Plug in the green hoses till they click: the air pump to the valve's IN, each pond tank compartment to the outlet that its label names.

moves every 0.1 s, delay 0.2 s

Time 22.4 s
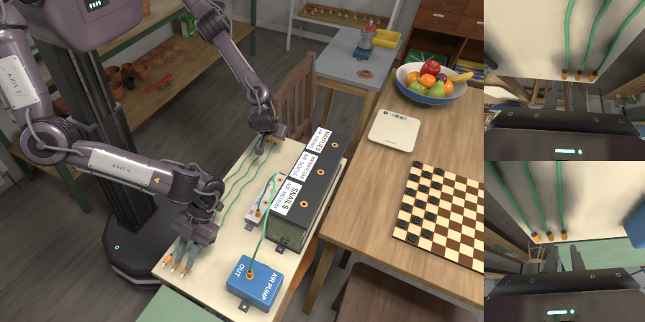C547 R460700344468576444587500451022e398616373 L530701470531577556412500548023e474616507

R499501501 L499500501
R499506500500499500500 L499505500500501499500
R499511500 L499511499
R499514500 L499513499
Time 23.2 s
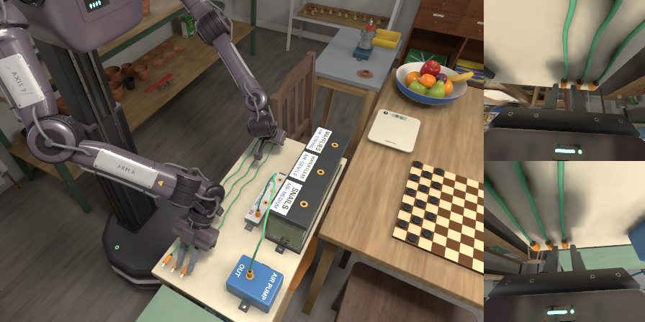C547 R460706344469576444588500452022e402615375 L530706470532576556413500549023e474615503

R499500501
hold
R499499501500500500477 L499499501500500500477
hold
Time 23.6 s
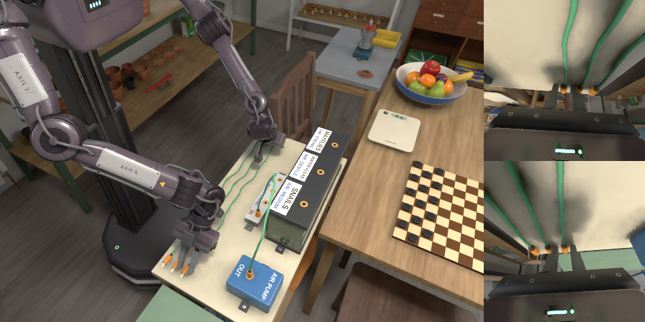C547 R460708344469576444588500452022e403615375 L530708470532576556413500549023e474615502

hold
hold
hold
hold
R499498501501500499500 L499498501499500500500
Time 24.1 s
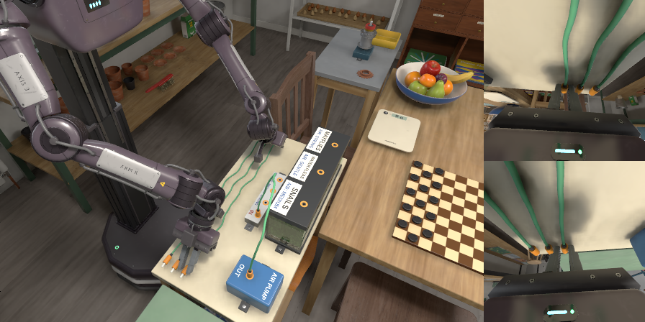C547 R460708344469576444588500452012e403615375 L530708470532576556413500549012e474615502

R502493501503501498500 L499497501497500502500
R505485500505502497500 L498495502495500503500
R509477499508502496500 L497493502492500504500
R512471499510503494500 L497491502489500506500
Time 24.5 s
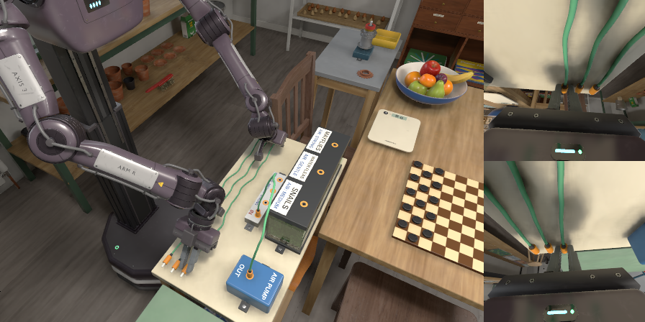C547 R461705344470580448587500451012e400615374 L530707470530580553413500549012e474615505

R515465500512504492500 L497488502487500507500
R518460499514504492500 L497485502486499507500
R520458498514505491500 L496484502486498507500
R521457498514505491500 L495484502486496507500
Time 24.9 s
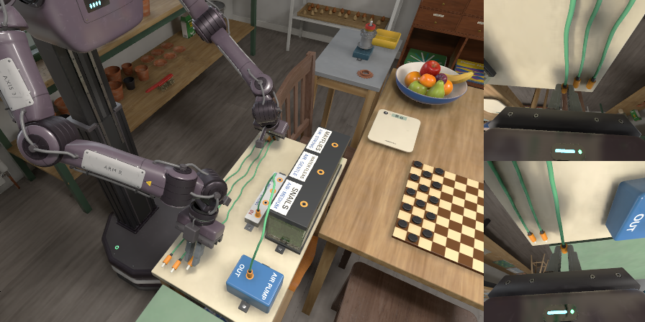C547 R467693344476589462585500447012e396617375 L529703470522589539413500549012e471617513

R523457498514505491500 L494483501486495507500
R524458498514506490500 L494483501487494507500
R525458499514506489500 L493483500488492506500
R527458500514506489500 L492483500488490505500
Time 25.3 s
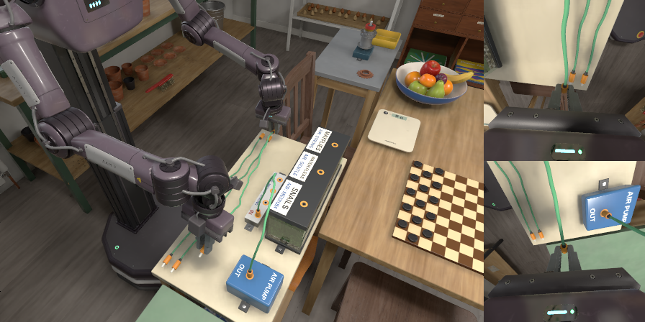C547 R479672342490599487580500440012e405619386 L527695471509598518409500542012e459623516

R530458501513507490500 L490483499489488504500
R532458503512508490500 L489485497489487503500
R534459505511508489500 L488488494490486502500
R536462507509509490500 L487491492491485502500
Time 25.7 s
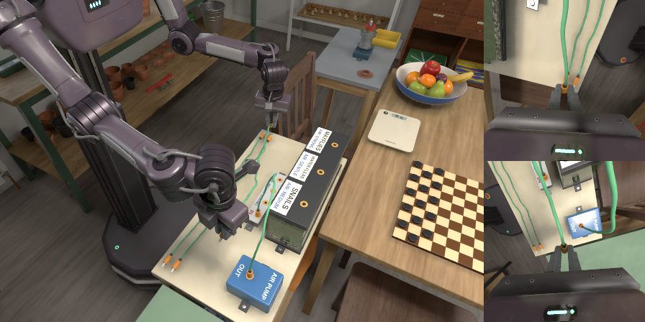C547 R492653343506600507573501431012e420612391 L523688470501600500403500526012e448626506

R537465510508511491500 L486495487492484501500
R538469514507512491500 L486499482492484500500
R540473519505514492500 L486503474492484500500
R541476523503516494500 L486507466491485500500
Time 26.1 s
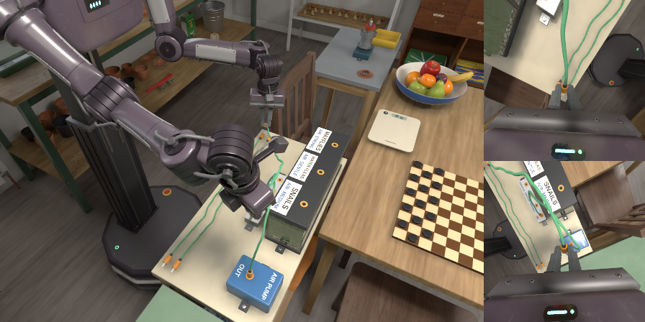C547 R507640346520596517563500422012e428606392 L518686466500599489400500505012e440627500

R538483526502517496500 L489508459491487499500
R534489527502518496500 L491507453491489498500
R530498526502518496500 L494505448490491497500
R525505524501517496500 L498502446488492497500
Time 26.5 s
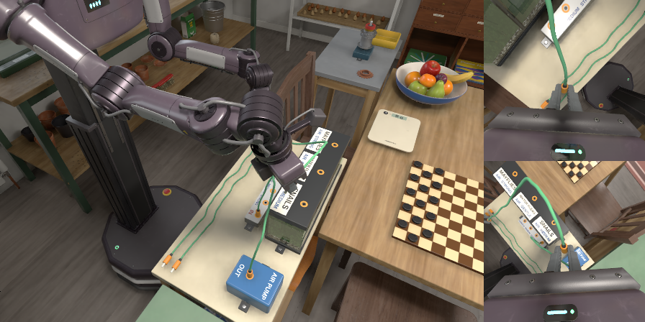C547 R525631356532594515542500409012e433601394 L513689450504597477401500484012e435628502

R519515522501515494500 L502499446487492496500e505499490
R515524520502514491500 L506497448485492495500
R510531517502512488500 L509498455484493494500
R505535513502509485500 L511500464484494494500
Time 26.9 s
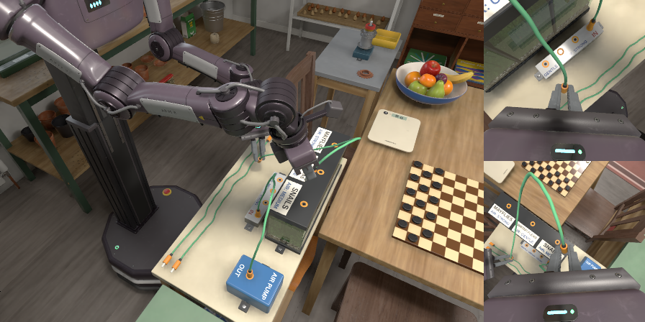C547 R536636366542591507518500402012e432603397 L512691426512591461404500471012e435628502

R501538510502506484500e474523506 L513502473484494493500
R499538510501504483500e473521502 L513504480484495493500
R498534507501503484500e476516501 L512506488487496493500
R497528505501502486500e480511497 L510506494489497494500
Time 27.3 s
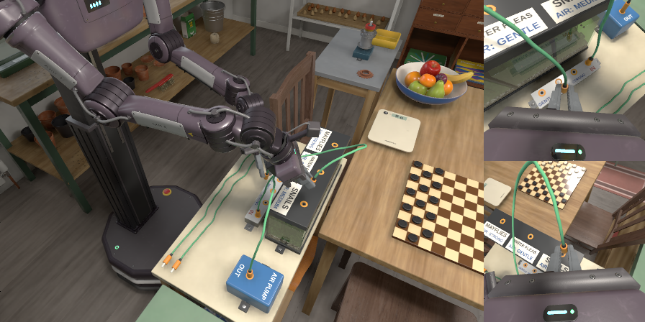C547 R539654372563577503505500400012e419615402 L518692410525576440408500461012e436627497

R497521504500500490500e487507496 L506505497492498496500
R498514503500500493500e493504499 L504503499495499497500
R498507502500500495500 L503502500497499498500
R498503501 L501501500498499499500
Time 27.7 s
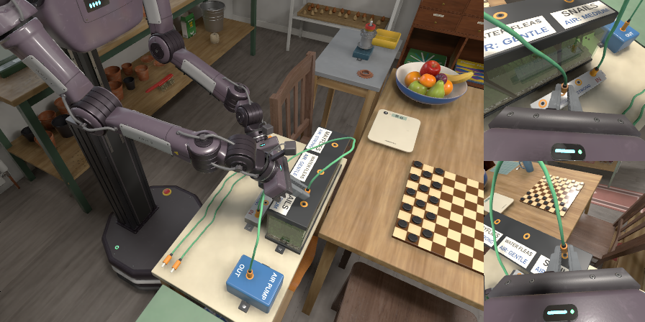C547 R538664374574567502503500400012e413619402 L521694408532566432409500458012e437627497

hold
hold
hold
hold
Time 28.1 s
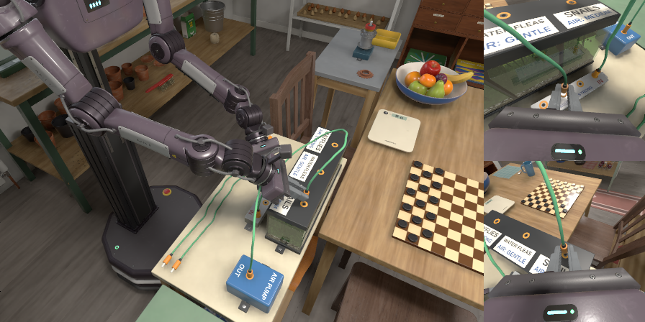C547 R538665374576564502503500400012e411620402 L522695408533564431410500457012e437627496

R499500501
R499500500
hold
hold
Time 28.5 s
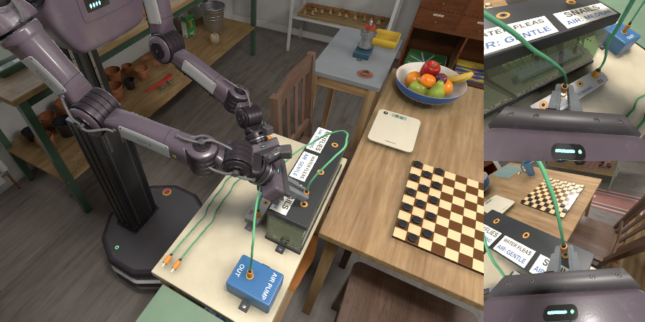C547 R538665374576565502503500400012e411620402 L522695408533564431410500457012e437627496

hold
R498505500501500499500 L500505500499500500500
R499510500 L500510500
R499510500 L500509500
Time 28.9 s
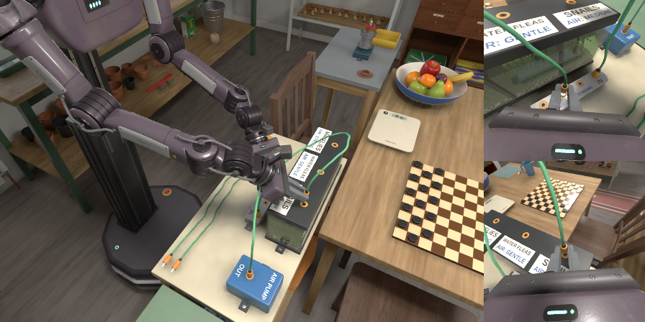C547 R538666374577564503503500400012e411620402 L522696408533564431410500457012e438627496

R499507500 L500507501
R499507501500500501500 L499507501500500501500
R498510501500500502500 L498509502501500501500
R497516500501500503500 L498514503503500502500
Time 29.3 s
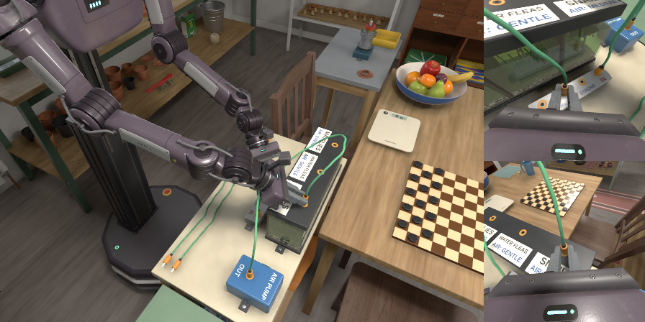C547 R538669373577564503503500400012e412619402 L522699408533563430410500457012e439627496

R496521500501500505500 L498517504504500504500
R496523500501500506500 L498520505504500504500
R495527499501500507500 L497523506505500504500
R495530499502500508500 L497525506506499505500
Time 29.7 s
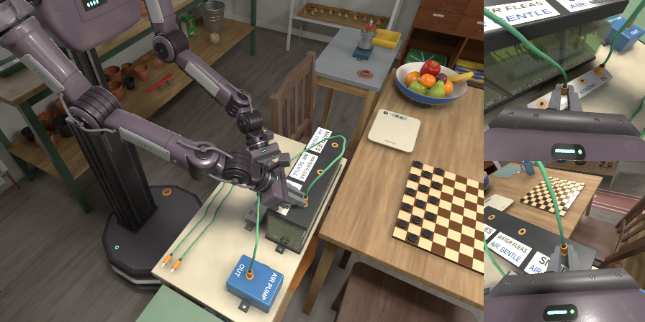C547 R538671374577563503503501400012e414618400 L522701408532563430410499457012e443626494

R495532499 L497524507
R495529499501501508500 L497524507506500505500
R495527499
R496519500500501506500 L498517505505499503500
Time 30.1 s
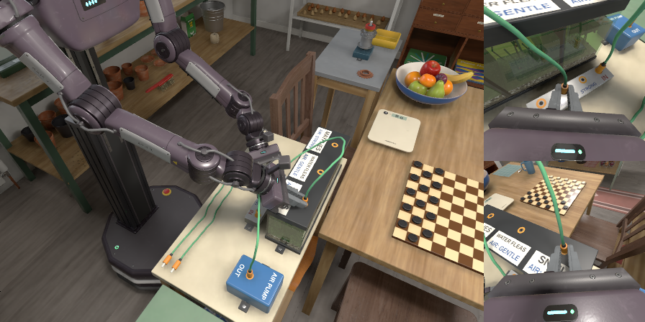C547 R538672374577564504504501400012e415617399 L522702408532564430409499458012e444626494

R497510500500501503500 L498509504503499501500
R498502500500500501500 L499502502502499500500
R498497501499500500500 L499497501501500499500
R499495501 L499496501500500499500
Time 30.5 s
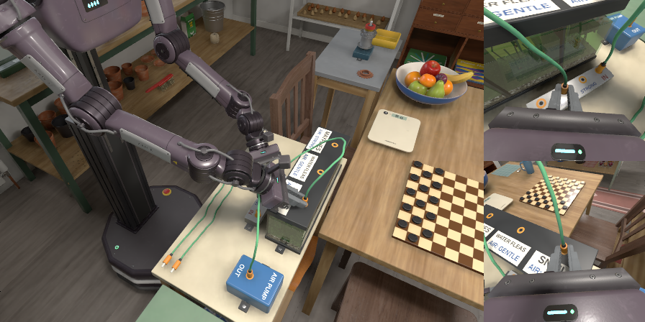C547 R538672374577564503503501400012e413619401 L522702408532564430410499457012e441627495

hold
hold
hold
hold
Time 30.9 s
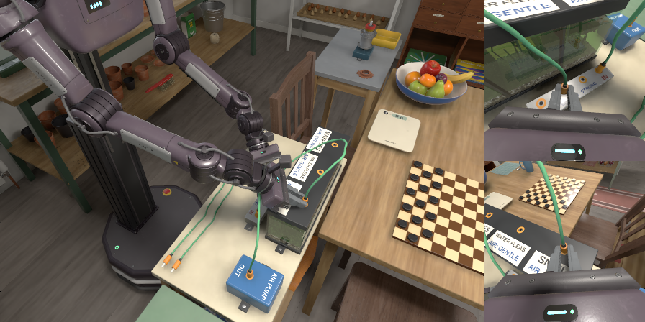C547 R538672374576565503503501400012e412620401 L522702408532564430409499458012e441627496

R498498501500500500500 L498498501500500500500
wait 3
R498498501500500499516 L498498501500500500516
hold
hold
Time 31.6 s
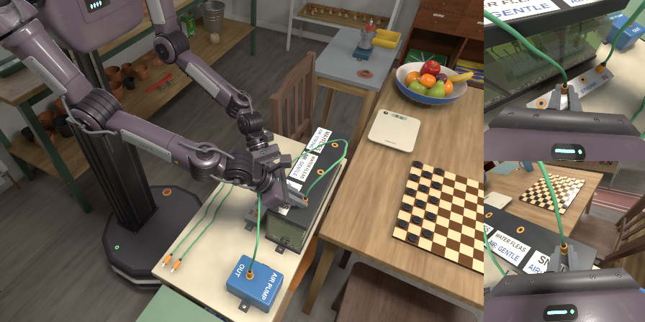C547 R538672374576565503503500400012e412619401 L522702408532564430409499457012e441627496

hold
L498502502500500500500
hold
R499498500 L500499501
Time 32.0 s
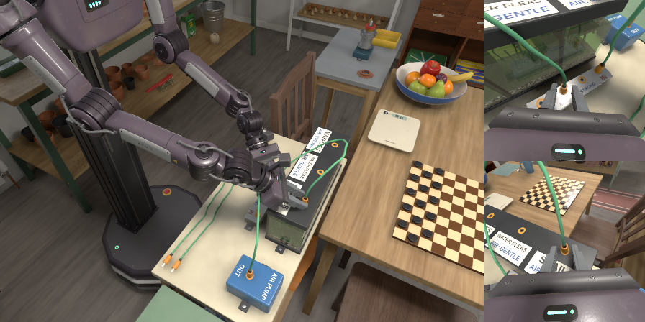C547 R538672374576564503503500400028e412619401 L522701408532564430409499458028e441627496

R496488500500502501500 L500496502502499501500
R493478501500504503500 L499492503505498502500
R491469503500506505500 L497488504507497503500
R489463504500507507500 L497487506509497504500
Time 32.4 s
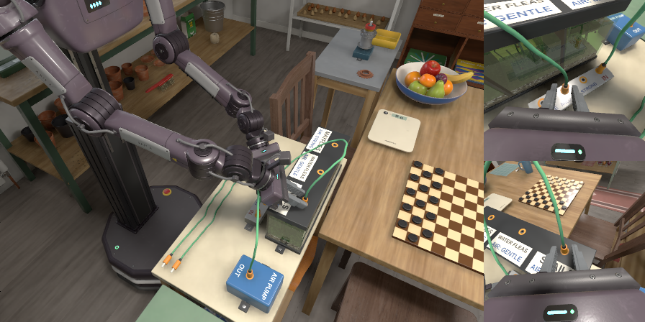C547 R537667374575566501500501400028e410620403 L522700408532567433410499456028e439627496

R486458506500508510500e499501496 L496485508511497506500
R483457509501509512500e502499491 L495482510513496507500
R480461513501508514500 L494480513514496508500
R476471518502506516500 L492479516515498509500
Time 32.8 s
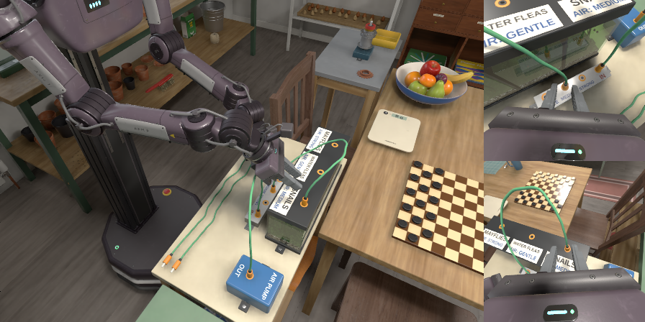C547 R531649377565576493488501401028e409621403 L521693412530579447413500451028e436627496

R472490519502501517500 L492480522515501509500
R469508518502496517500 L495483525514505508500
R467524512501491516500 L498488527512509506500
R466534503501488513494 L501493527510512505495
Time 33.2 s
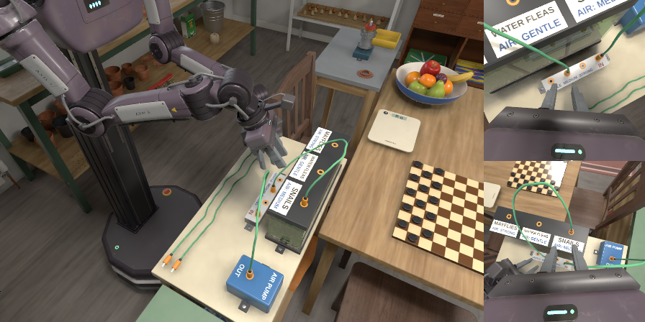C547 R520644384544590494486500401028e410621404 L518685421518592466412500452028e438627496

R465539495501486511500 L504497525508514504500
R464538489500485510500 L507498523507515503500
R464535484499484510500 L509500522507515502500
R464532480498484509500 L511501521507516501500
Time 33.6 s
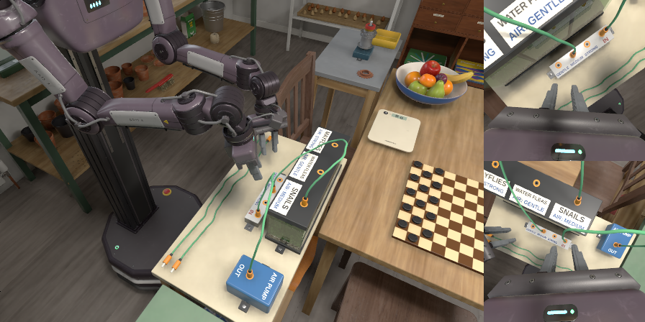C547 R505660383528596502507500400022e404623408 L521683432507597476404500471023e442626494

R465529478498484509500 L512501521508516501500
R464527477498485509500 L511501520509515501500
R465524476497485509500 L511502519509514501500
R465522476496485509500 L511502517510514500500
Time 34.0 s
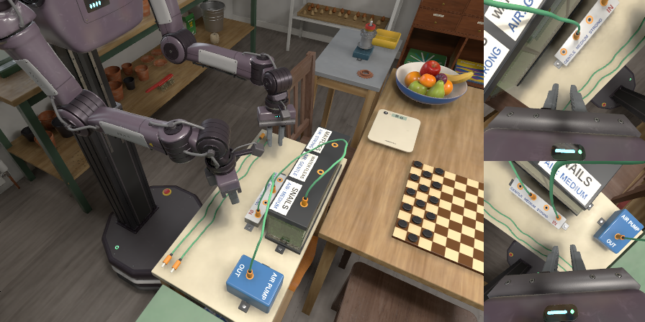C547 R489674374513599505531500405022e399625407 L526684441501599487400500495023e450625493

R466520477495486510500 L510502517510514499500
R467519478494486510500 L509502517511513499500
R469516479493486510500 L507502516511511498500
R470516481493487510500 L506502516512511497500
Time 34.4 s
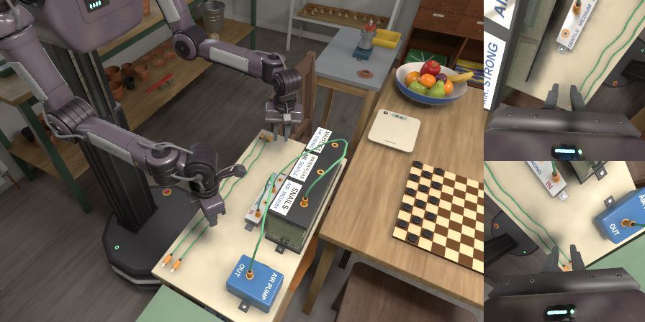C547 R475683364498600499551500414022e394626400 L531685448500600502401500516023e459623496

R472515483492488510500 L504504515512510497500
R473514484492488510500 L503504515512509497500
R476513486491488510500 L500505516513508496500
R479512488490488509500 L498506516513508495500
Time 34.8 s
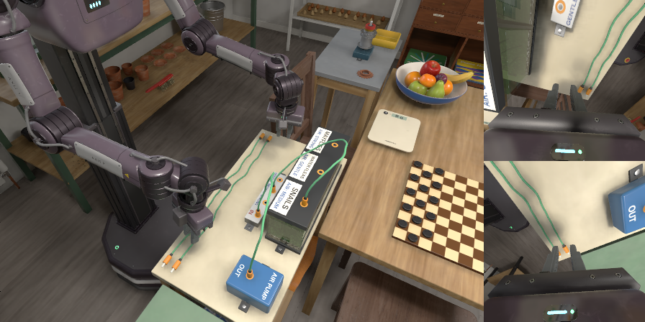C547 R462690356484598486567500426022e387625391 L534687455506598520405500531023e465621501

R482512489489489509500 L496508517513507495500
R485511491489490509500 L493510518513506495500
R489510493488490509500 L489512520513506494500
R492509494488491508500 L486514521513505494500
